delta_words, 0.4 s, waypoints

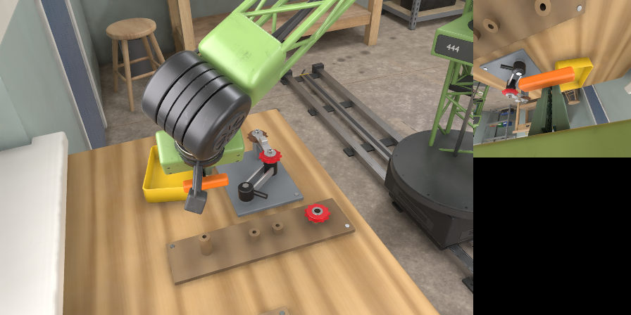R -82 417 519, -11 82 56, -98 1 -20, 4. Camera 517, -4 60 80, 100 7 0

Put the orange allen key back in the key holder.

R up 6 near 19 tipnear 21 ccw 6 tipright 4 close 4
